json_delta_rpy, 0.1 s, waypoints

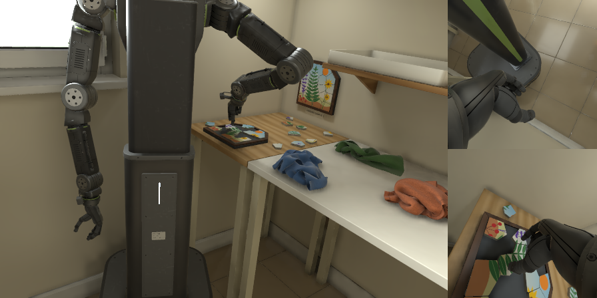R 248 -313 872, 0 -1 -100, 100 -1 0, 34, tips 13 7 105, 13 71 106, 5 36 62, -8 34 55, -18 33 50. L -64 266 530, -8 60 -80, 6 80 60, 40, tips 13 -13 104, 18 -66 105, 3 -66 106, -10 -66 102, -23 -68 92. Base. Camera -1234 24 1335, 91 -19 -37, -18 -98 8

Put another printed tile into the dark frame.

{"right": {"position": {"x": 38.8, "y": 18.4, "z": 0.6}, "rotation": {"roll": 0.1, "pitch": 0.0, "yaw": -6.1}, "thumb": {"thumb_x": 0.1, "thumb_y": 0.0, "thumb_z": 0.0}, "index": {"index_x": 0.0, "index_y": 0.2, "index_z": 0.0}, "middle": {"middle_x": 0.0, "middle_y": 0.0, "middle_z": 0.1}, "ring": {"ring_x": 0.0, "ring_y": 0.0, "ring_z": 0.1}, "little": {"little_x": 0.1, "little_y": -0.1, "little_z": 0.0}}, "left": {"position": {"x": 0.9, "y": -0.3, "z": -0.3}, "rotation": {"roll": -0.1, "pitch": 0.0, "yaw": 0.2}, "thumb": {"thumb_x": 0.2, "thumb_y": -0.4, "thumb_z": -0.4}, "ring": {"ring_x": 0.0, "ring_y": 0.1, "ring_z": 0.0}, "little": {"little_x": 0.3, "little_y": 0.8, "little_z": 0.3}}, "base": {"forward": 0.7, "left": -0.5, "turn_left": 0.0}}
